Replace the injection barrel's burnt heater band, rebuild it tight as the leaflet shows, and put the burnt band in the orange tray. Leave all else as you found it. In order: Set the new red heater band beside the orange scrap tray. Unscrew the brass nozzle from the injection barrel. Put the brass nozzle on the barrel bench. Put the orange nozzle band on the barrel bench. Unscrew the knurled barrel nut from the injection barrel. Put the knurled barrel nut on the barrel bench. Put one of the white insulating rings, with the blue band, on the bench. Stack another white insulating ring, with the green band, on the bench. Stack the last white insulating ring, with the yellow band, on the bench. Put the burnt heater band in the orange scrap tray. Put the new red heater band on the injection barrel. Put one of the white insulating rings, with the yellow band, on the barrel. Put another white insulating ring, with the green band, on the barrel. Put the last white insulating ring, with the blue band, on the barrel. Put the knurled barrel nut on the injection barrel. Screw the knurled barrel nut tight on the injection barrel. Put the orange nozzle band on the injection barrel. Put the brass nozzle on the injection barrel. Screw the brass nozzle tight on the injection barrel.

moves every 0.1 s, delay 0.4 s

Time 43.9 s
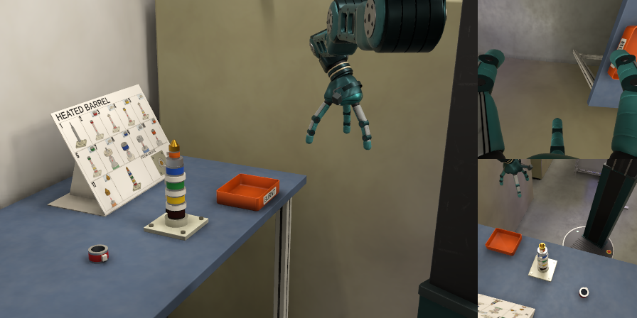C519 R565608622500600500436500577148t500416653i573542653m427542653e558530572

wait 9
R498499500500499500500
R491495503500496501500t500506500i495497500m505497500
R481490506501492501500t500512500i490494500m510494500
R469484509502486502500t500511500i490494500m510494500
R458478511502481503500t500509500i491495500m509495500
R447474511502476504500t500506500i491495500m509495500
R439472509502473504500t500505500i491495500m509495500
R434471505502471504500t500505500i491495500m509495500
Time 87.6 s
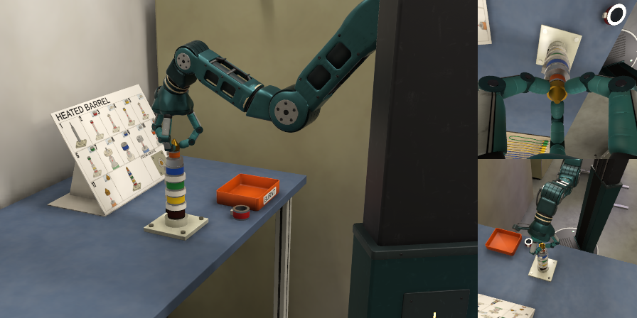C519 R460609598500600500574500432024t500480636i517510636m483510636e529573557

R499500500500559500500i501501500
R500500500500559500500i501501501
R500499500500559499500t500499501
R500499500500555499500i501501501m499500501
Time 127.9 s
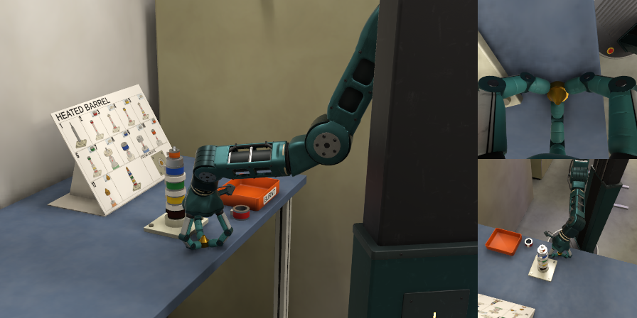C519 R479661573500600500529500404023t500480636i517510636m484509636e545585541

R500466500500503500500m495503500
R500456500
R500444500500499500500
R500437500500495500500m499501501
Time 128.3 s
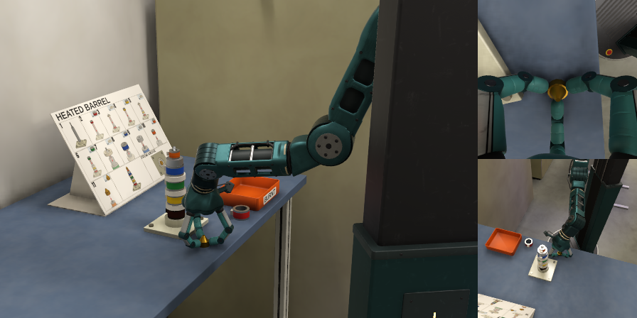C519 R478659573500600500532500405028t500477636i519511636m481511636e546585540

R500433501500494499500
R499432503500494499500
R495432507499493499500
R489435514499494499500
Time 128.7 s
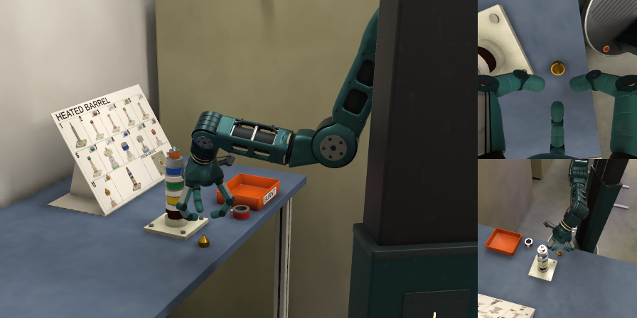C519 R479639573499600500531500405037t500473636i523513636m477513636e548586540

R479447528500502499500
R472463540500512499500
R468482545500517500500
R469497543500516500500
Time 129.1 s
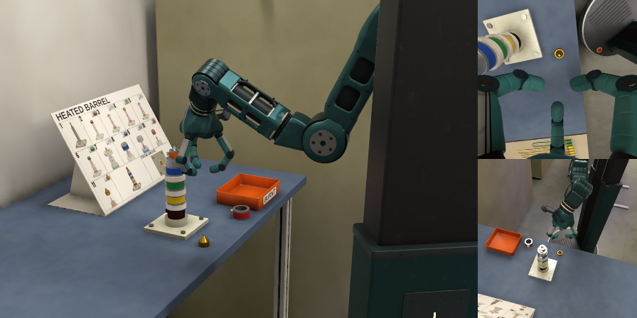C519 R478612575500600500540500408037t500473636i523513636m476514637e543584542

R476510534500511500500
R484518523501506500500
R493526511501502501500
R498530503
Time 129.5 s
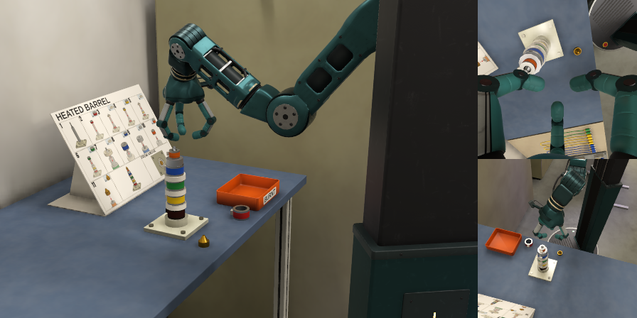C519 R466599590500600499525499403037t500473636i523513636m476514637e526573551

R501529499
R500521499
R500512500
hold
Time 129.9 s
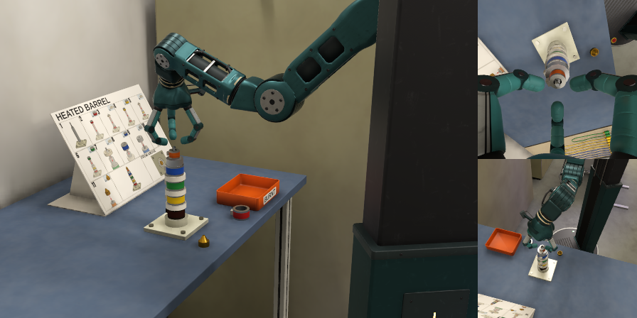C519 R460607599501600499517499401037t500473636i523513636m476514637e520567556

hold
hold
Rt500503501i498499501m503498500
Rt500505501i493496501m505497500
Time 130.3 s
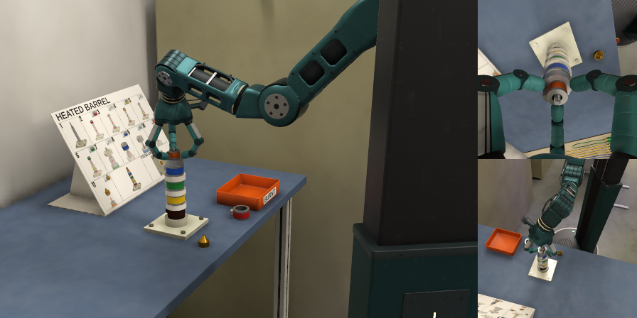C519 R460614598500600500517500401037t500473636i523513636m476514637e523569555

Rt500505500i496498500
Rt500504500i495497500m505497500
Rt500503500i496498500m505497500
Rt500503500
Rt500501499i499500499m501500499
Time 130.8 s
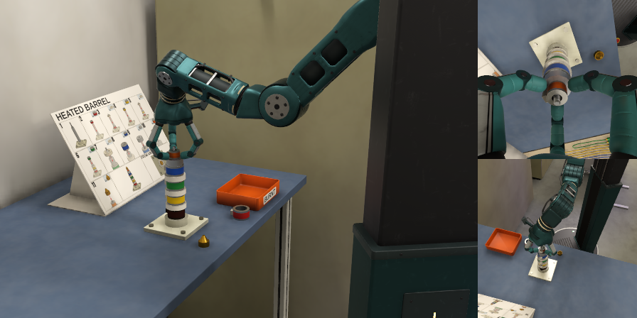C519 R460614598500600500517500401030t500477637i520511637m480512637e523569555

Rt500501498i496498497m504498497
Rt500504496i492496494m508496494
Rt500506496i490494493m510494493
R500498500i491495494m509495494
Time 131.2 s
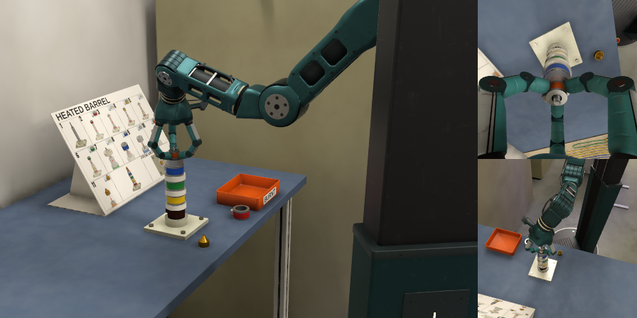C519 R460614598500600500517500401022t500480637i517510637m484510637e523569555

R500490500
R501480500i492495495
R506472498
R514471494
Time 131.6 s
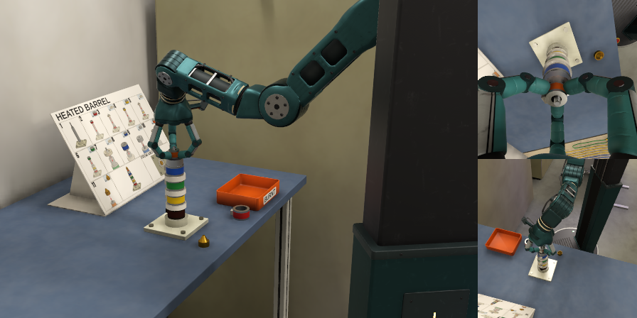C519 R460614598500600500517500401020t500480635i515509635m485509636e523569555

R530481487500502500500
R544496482
R550519480499503499500
R546538482499503499500
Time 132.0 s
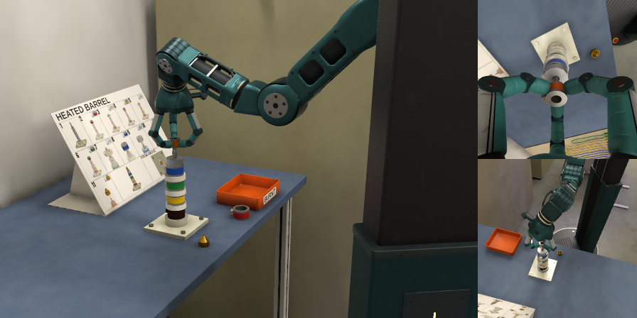C519 R462606598500600500517500401020t500481635i515509636m485509636e522569556

R533555487500504499500
R518563492500503499500
R507567496500503499500
R502568499500503500500
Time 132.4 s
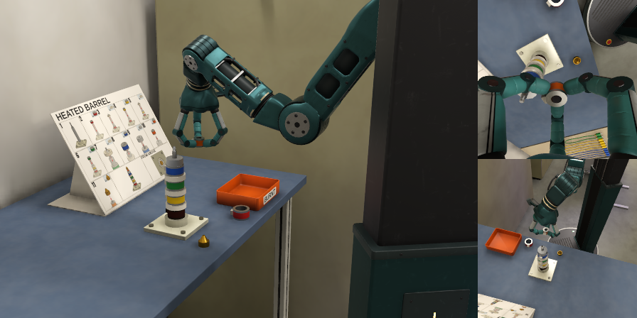C519 R479607591499600500514500401020t500481635i515509636m485509636e533578551

R501563500
R501557500500502500500
R501546500
R500535500
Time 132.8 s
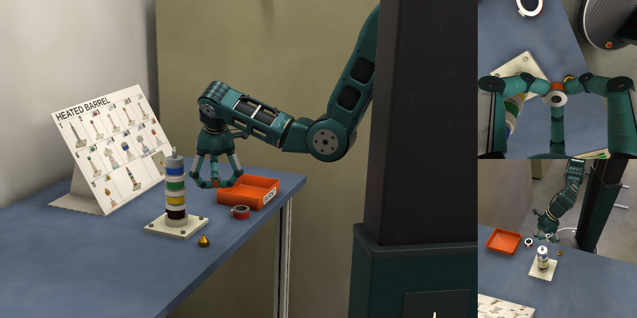C519 R486633588501600500509500400020t500481635i515509636m485509636e546585545

R499524500
R499517500
R500509500
R500503500500500501500
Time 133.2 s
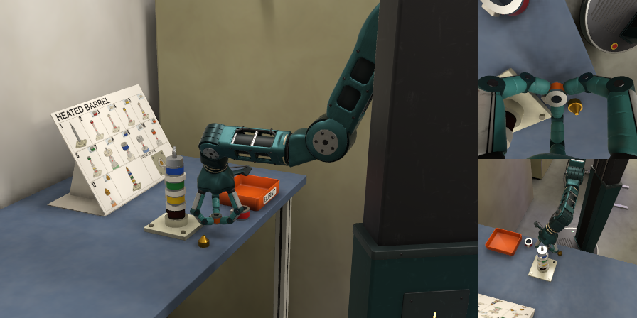C519 R486655588501600499507499400020t500481635i515509636m485509636e546585545

hold
hold
R501500500500499500500t500504498i494496496m507496496
R500500500500498500500t500501500i498499499m502498499
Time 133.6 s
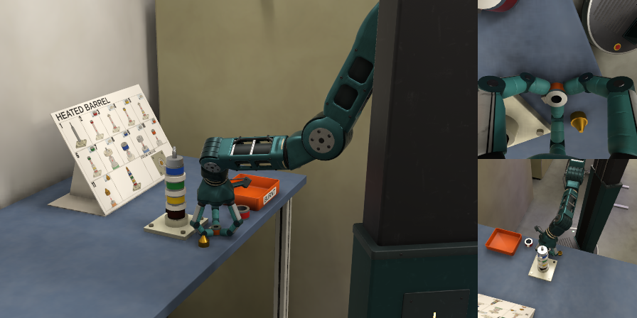C519 R486661588501600500507499400020t500481635i515509636m485509636e545584546

R500500500500497500500t500499500i501500500m499500500
R500498500500497500500t500499500m499501500
R500489500500499500500t500498500i501501500m498501500
R500478500500501500500t500497500i502501500
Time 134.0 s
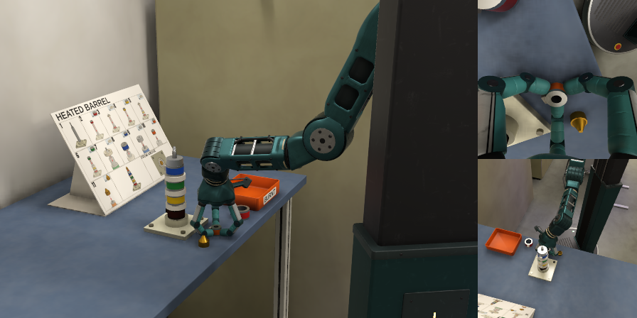C519 R486661588500600499508499400020t500481635i515509636m484509636e545584546

R500464500500502500500t500494500i506503500m494503500
R500453500500501500500t500490501i510506500m490506500
R500441500500497500500
R500433500500493499500t500496500m495503500
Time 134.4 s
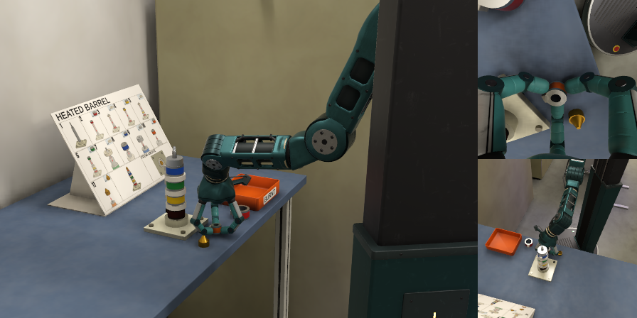C519 R486658588500600500510500401025t500478636i517510636m482510636e546585545

R499429501500491499500t500499500
R496429502500492500500
R488431505499495500500
R478435509499501499500
